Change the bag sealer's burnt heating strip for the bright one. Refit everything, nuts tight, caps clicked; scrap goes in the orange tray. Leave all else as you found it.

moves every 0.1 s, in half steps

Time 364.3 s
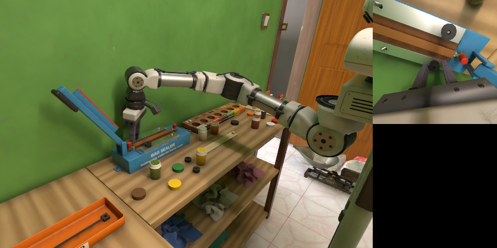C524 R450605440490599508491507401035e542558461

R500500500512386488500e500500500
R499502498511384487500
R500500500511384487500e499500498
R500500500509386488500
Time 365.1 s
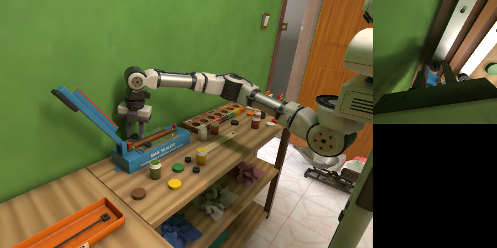C524 R450606440491599508599509494035e541560461

hold
hold
R500500500
hold
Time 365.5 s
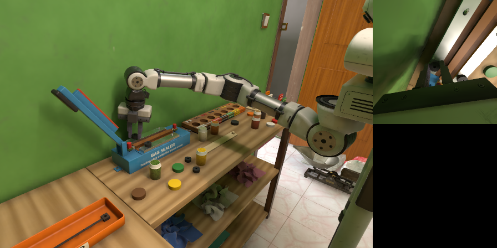C524 R451605440491599508600509496024e541560461

R500500500498526504500
R500500500493572509500e504494502
R499500498490604511500
R499500498491614512500e503498501
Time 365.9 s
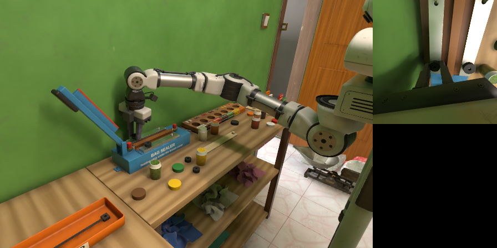C524 R451605440492599508581511443025e541559461

R500500500489614513500
R500500500489614513500e505498504
R500500500491616512500
R500500500491616512500e502492499
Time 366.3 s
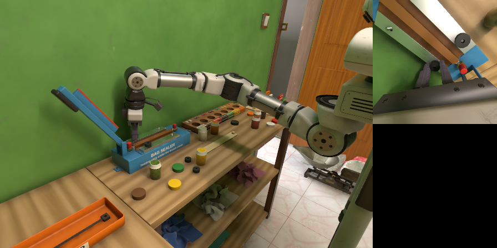C524 R450605440491599509508509401025e541559461

R499500498489614513500
R499500498488614512500e499496498
R501502497488614512500
R501502497490616511500e502496499
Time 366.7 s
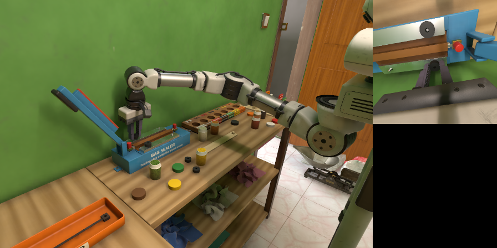C524 R450605441491599509429500430024e542558461

R501502497488616512500
R499502498488614512500e499496498
R499500498489614513500
R499500498489614513500e504496502
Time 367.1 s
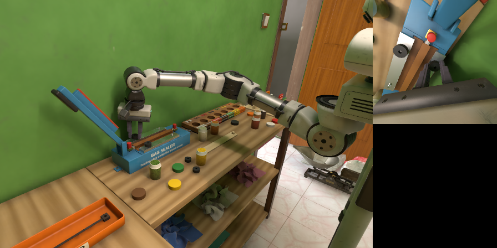C524 R451606441492599509401491509025e541557460

R499500498490614515500
R499500498490616515500e504496502
R499500498491590512500
R499500498497542507500
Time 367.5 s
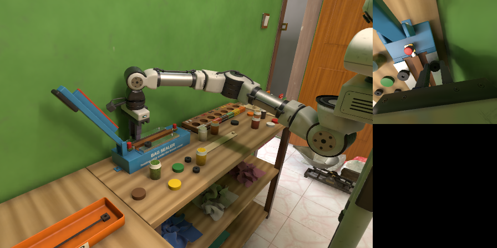C524 R451606441492599508432488572025e542556460

R499500498499510503500
hold
hold
R499500498500498500510
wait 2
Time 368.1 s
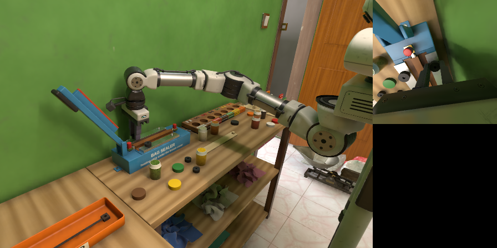C524 R451606441492599508433488574025e541557460

hold
hold
hold
R501500502503474498500
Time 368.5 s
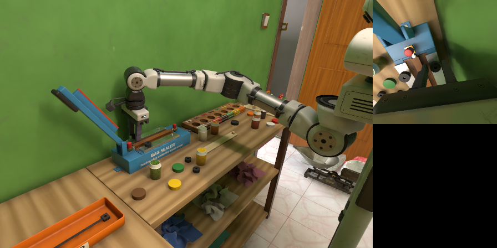C524 R450606440492599508431488571035e541557460

R500500500506428494500e501500502
R500500500508398490500
R498500501510388489500e501502502
R498500501512386488500
